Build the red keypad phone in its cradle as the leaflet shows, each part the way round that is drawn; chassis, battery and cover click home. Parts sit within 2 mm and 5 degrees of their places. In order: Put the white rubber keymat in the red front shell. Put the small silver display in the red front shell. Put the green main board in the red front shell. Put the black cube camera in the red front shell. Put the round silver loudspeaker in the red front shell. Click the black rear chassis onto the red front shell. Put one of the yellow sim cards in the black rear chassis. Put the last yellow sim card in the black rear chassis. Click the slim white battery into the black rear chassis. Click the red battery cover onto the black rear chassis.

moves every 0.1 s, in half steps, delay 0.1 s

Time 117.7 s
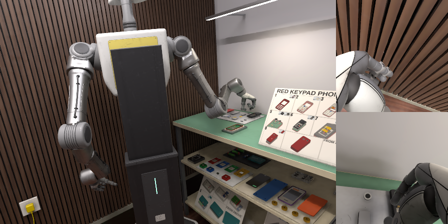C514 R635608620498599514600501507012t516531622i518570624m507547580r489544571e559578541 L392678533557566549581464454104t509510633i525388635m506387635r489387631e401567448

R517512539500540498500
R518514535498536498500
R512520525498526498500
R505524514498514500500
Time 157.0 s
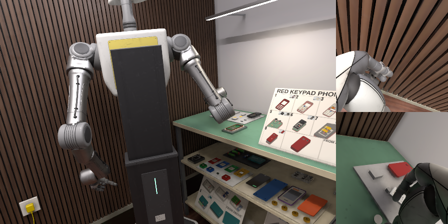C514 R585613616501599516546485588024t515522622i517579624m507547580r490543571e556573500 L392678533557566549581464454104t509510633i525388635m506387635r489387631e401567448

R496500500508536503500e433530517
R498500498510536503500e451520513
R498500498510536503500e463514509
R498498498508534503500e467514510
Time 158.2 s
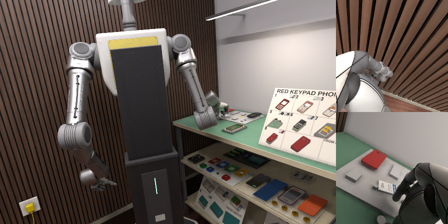C514 R585615615507596526581480554024t515522622i517579624m507547580r490543571e539580504 L392678533557566549581464454104t509510633i525388635m506387635r489387631e401567448

R497508510e514498503
R497510512e518496503
R497510510e518494501
R498510506502500498500e518494497
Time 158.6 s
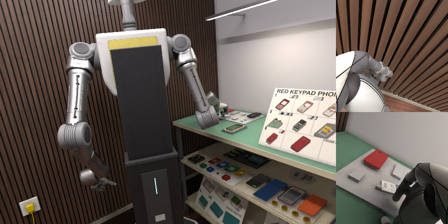C514 R585616617507596526581480554024t515522622i517579624m507547580r490543571e541580504 L392678533557566549581464454104t509510633i525388635m506387635r489387631e401567448

R498508502e518494495
R502504502500500500500
R504502504
R506500506
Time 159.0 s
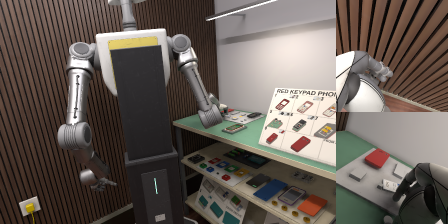C514 R585618617507596526581479554024t515522622i517579624m507547580r490543571e545579504 L392678533557566549581464454104t509510633i525388635m506387635r489387631e401567448

R506500506
R508498505
R506498504
R504498502
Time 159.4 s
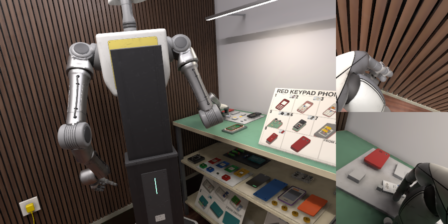C514 R587618619507596526581480554024t515522622i517579624m507547580r490543571e546579505 L392678533557566549581464454104t509510633i525388635m506387635r489387631e401567448

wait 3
R498500500
hold
R500502502
hold
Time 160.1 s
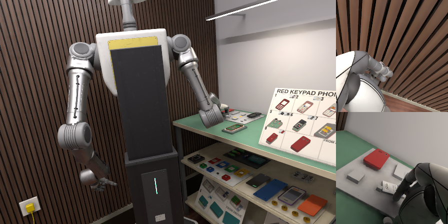C514 R587618619507596526581480554024t515522622i517579624m507547580r490543571e546579505 L392678533557566549581464454104t509510633i525388635m506387635r489387631e401567448

hold
R502498502
hold
R500496500
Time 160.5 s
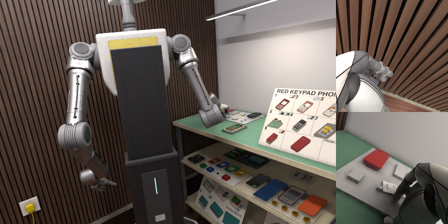C514 R587618619507596526581480554024t515522622i517579624m507547580r490543571e546579506 L392678533557566549581464454104t509510633i525388635m506387635r489387631e401567448

R500494500
R500494502
R500494502
R500494502t500501500
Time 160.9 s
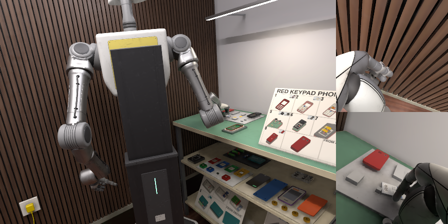C514 R588618619507596526581480554025t515522622i517579624m507547580r490543571e547579506 L392678533557566549581464454104t509510633i525388635m506387635r489387631e401567448

R502494502
hold
hold
R500498500t501503499
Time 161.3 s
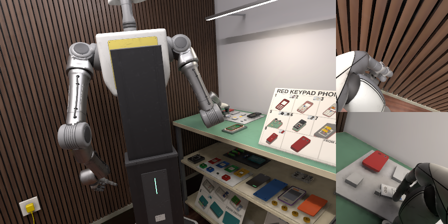C514 R588617620507596526581480554026t515521623i517579624m507547580r490543571e547579506 L392678533557566549581464454104t509510633i525388635m506387635r489387631e401567448

hold
hold
Rt500501500
hold
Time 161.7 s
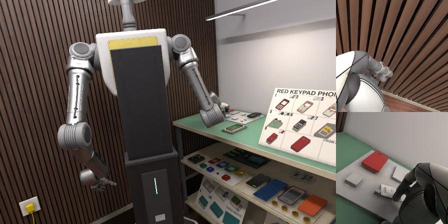C514 R588617620507596526581480554023t515524622i517579624m507547580r490543571e547579506 L392678533557566549581464454104t509510633i525388635m506387635r489387631e401567448

R500496502t500499501
R502494504
R504494504
R506494504
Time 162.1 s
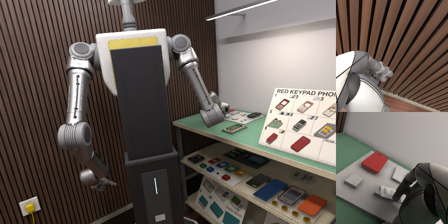C514 R588616620507596526581480554024t515523622i517579624m507547580r490543571e548579507 L392678533557566549581464454104t509510633i525388635m506387635r489387631e401567448

R506496504
R504496504
R504496504
R504496504
